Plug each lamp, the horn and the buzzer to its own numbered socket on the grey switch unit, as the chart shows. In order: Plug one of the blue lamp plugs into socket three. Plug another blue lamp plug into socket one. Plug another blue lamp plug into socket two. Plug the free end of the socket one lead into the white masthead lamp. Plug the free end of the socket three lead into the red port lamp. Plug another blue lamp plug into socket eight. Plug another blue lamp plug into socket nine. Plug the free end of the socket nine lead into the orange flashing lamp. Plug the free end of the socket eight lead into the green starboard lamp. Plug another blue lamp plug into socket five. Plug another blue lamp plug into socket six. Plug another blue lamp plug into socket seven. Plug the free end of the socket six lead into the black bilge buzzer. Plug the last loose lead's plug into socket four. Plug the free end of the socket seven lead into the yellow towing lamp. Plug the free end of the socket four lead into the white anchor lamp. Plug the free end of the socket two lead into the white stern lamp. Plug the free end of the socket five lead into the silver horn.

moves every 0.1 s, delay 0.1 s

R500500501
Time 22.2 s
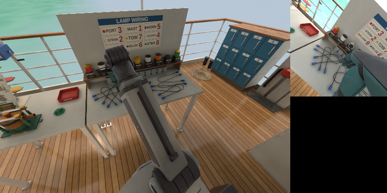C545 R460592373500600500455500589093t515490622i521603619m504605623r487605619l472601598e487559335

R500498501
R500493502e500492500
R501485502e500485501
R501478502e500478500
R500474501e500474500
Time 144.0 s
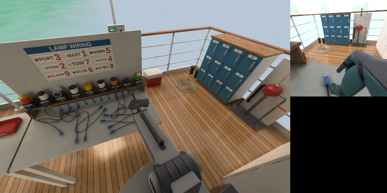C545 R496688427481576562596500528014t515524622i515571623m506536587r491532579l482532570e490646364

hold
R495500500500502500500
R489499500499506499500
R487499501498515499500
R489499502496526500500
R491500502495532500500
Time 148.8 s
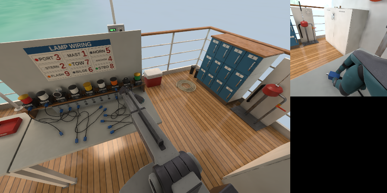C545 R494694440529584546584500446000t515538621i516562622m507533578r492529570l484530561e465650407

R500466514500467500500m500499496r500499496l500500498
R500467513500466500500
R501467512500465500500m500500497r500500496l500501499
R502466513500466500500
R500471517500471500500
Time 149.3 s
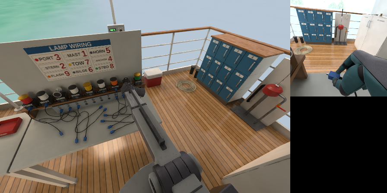C545 R492676447499585553600500502000t515538621i516562622m507532573r492528566l483530557e476633394

R496483523500479500500m500500498r500501498
R494494524501488500500
R495502519501495501500
R497504511
hold
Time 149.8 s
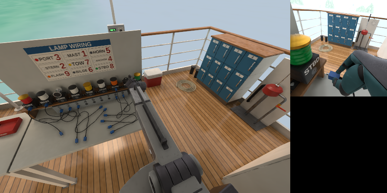C545 R490668456482585550594500534000t516538621i516562622m507532570r492529564l483531557e483627396

hold
hold
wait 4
R500500501
hold
R497501505501501500500
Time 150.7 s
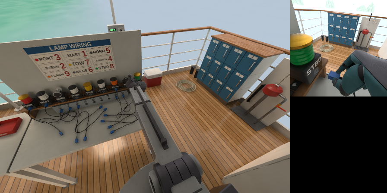C545 R490668457481585550594500534000t515538621i516562622m507532570r492529564l483531557e483627397

R494501510502502500500
R493501513503503501500
R493501513503504501500t504531482i507463482l501500500
R495501512
R497500510
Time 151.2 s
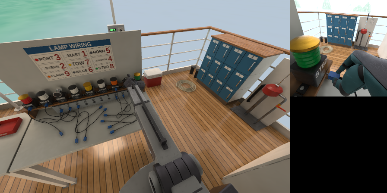C545 R486669463483582554595500530000t515538621i516562622m507532570r492529564l483531557e479629401

R498500508
R498500506
R498500505
hold
hold
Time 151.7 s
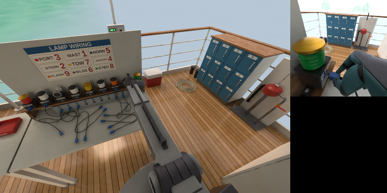C545 R485668466483582554596500529000t514538621i516562622m507532570r492529564l483531556e478629404

R499501503
hold
hold
R498501503t506530483
R497501504
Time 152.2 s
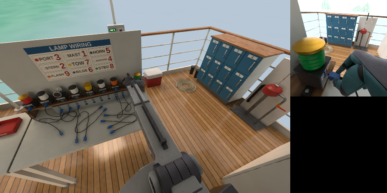C545 R485668466484582554596500529000t514538621i516562622m507532570r492529564l483531556e478629405

R496501505
R496501505
R496501506
R496501507
R496502507
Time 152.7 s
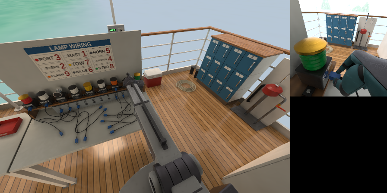C545 R485668467484582554596500529000t514538620i516562622m507532570r492529564l483531556e477629406

R495502508
R495502508
R496501507
hold
R497501506t508532481i507464484
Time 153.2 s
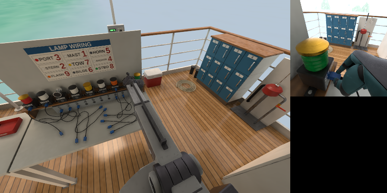C545 R484668468484583554596500529000t512539620i516563622m507532570r492529564l483531556e476629407

R498502503
R499502500
R500501499
R500501499
R500501499
hold
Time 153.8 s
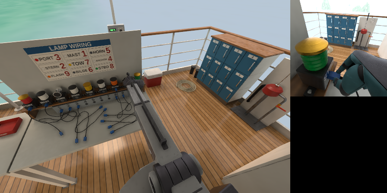C545 R485668467483582554596500529000t514539620i516563622m507532570r492529564l483531556e477629406

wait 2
Rt504528485i506468487
R500500501t501512495i502486497
Rt500499500i500501500r500500499
R500498499r500500499
R500492494i500501500r499500500
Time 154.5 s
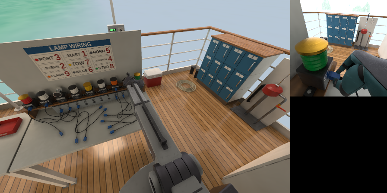C545 R485668467483582554596500530000t514537621i516564623m507532570r492529564l483531556e477629406

R499485487t500500499r499500500
R490481474500499500500t500498500i500501500r499500500
R480481463500496500500t500493500i499505500m500500503r500500503l500500502
R472488458500488500500t500489501i499508500m500501507r500501505l500499505
R468497459500480501500t501490501i500506500m500503512r500501506l499501507
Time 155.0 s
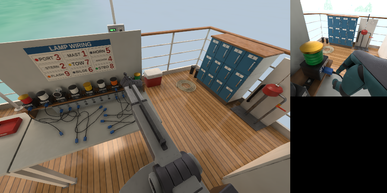C545 R479660454481582554594500534002t514533621i515567623m507532571r492529566l483531557e475622395

R467502462500474501500i500502500l499501510
R467505465501471501500m500501504r500501503
R467507468501470501500m499501503r500501503l500501504
R467508470500469501500m499501503r499501503l501501502
R467509472500468501500r499501503l501501502
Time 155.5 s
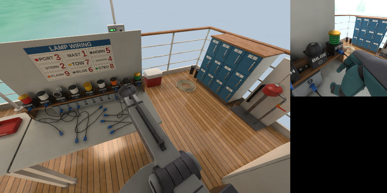C545 R461662434457581539567499574013t515525621i515571623m507535582r492531573l482532567e478623372

R468509474500467501500m500501503r499501503l500501502
R468509475500467502500m500501503
R469510475500467502500r500500502l500500502
R470510475499467502500l501500501
R470508475499466502500l501500501
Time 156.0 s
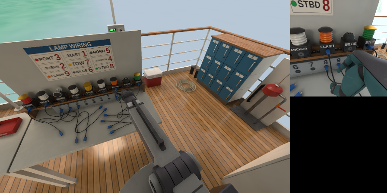C545 R443667418442581509515500599014t515525621i515571623m506536586r491532577l481532570e483627364

R469508475500466502500l501500501
R469509475500466502500
R469510475499466502500
R468509475498466502500
R467509475498466501500
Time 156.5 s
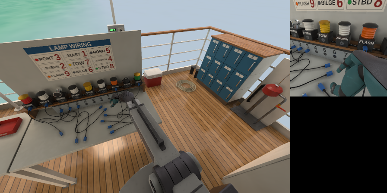C545 R427672403446580473455500590014t515525621i515571623m506536587r491532578l482532570e482632369

R466509475498467501500
R465509475498467502500
R464509475498467502500
R463509474498467501500
R462509472498468500500
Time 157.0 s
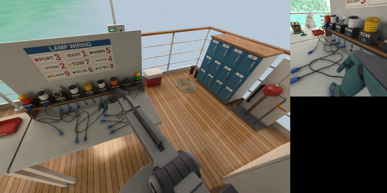C545 R409676387469578446413500549014t515525621i515571623m506536587r491532578l482532570e466636381

R462510471499469500500
R461511470499470501500
R460512468498471501500
R461513467498473500500
R467513470499479500500
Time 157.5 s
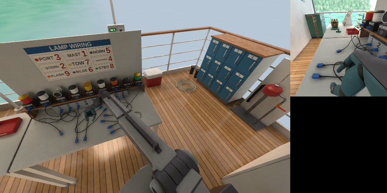C545 R390682370502577437400500496014t515525621i515571623m506536587r491532578l482532570e437642387

R474513473499486500500
R485511481499493500500
R493508488
R499504495
R500501499
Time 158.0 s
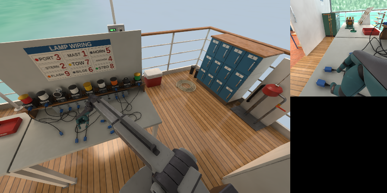C545 R381688359514577437402500478014t515525621i515571623m506536587r491532578l482532570e419648383

hold
hold
R503507492
R505514482
R506520476500499500500
R507523475
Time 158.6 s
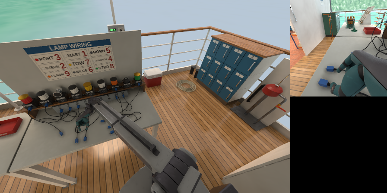C545 R382691355514577437402500479014t515525621i515571623m506536587r491532578l482532570e420651379

R506524480
R504521486
R502515493500499500500
R502508497
R501503500
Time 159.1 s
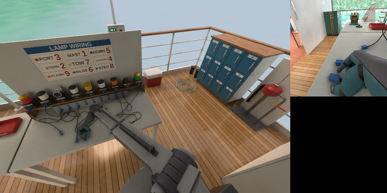C545 R384702346515577437403500477014t515525621i515571623m506536587r491532578l482532570e422660370

hold
hold
R501500501
Rt500501501i500498500
Rt500504501i500495500
hold
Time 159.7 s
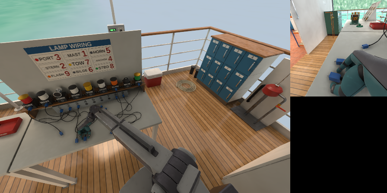C545 R384703345515577438403500477013t515525622i515570623m506536587r491532578l482532570e422661370

Rt499505500i500495500
Rt499506499i500495499
Rt499506499i500495499
hold
Rt500504500i500501500
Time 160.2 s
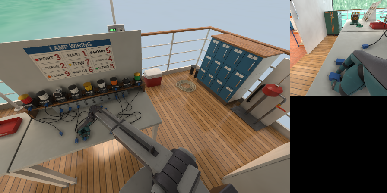C545 R384703345515577438403500477002t515532622i516562622m506536587r491532578l482532570e422661370

Rt499500500i500506501
Rt501514495i501490498m500499498r500499497l501500498
Rt503527487i504474491m500498496r500499496l501499496
Rt505535479i507463483m500498496r500499496l502499496
Rt503526486i503471488m500498496r500499496l502500496
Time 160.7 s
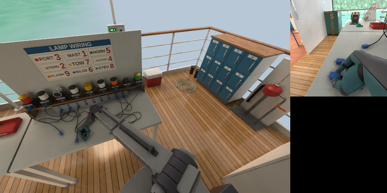C545 R384703345515577438403500477000t515537620i521562623m506535584r491531576l482531568e422661370

Rt504520492i498479493m501498496r500499496l502500496
R501499501t504517494i500481494m501499496r500499496l501499496
R504494503t504515495i499483495m501499496r500499496l501499496
R509487507500501500500i498484495m500499496r500499496l501499496
R519481515500507501500t505519493i501485496m500499496r500499496
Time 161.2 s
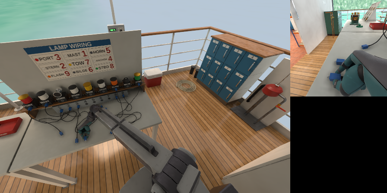C545 R386701346515577438403500477000t512535622i516560622m507533579r492529571l484530561e423660370

R529478522500514501500t505520492m500499496r500499496l500500498
R536479526500520500500t504520492m500499496r500499496l500501498
R537482527500523500500t504522491i503483495m500499496r500500496
R537485527500525500500t505525488i504479493l500501499
R537487528500527500500t505529486i504475491m500500497r500500497
